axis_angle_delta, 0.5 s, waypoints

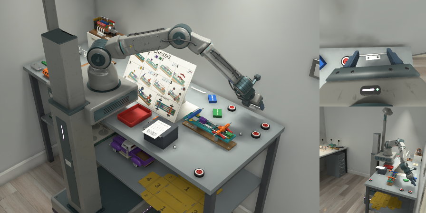R 527 -570 75, 63 1 -78, 3 -100 2, 83. Base. Camera -931 -1278 1134, 61 56 -57, 68 -74 0

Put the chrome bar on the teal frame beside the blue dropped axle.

position: -7.6 6.4 8.2; rotation: -0.08 0.24 0.97 26.5; gripper: 7.7
base: 0.0 0.0 0.0
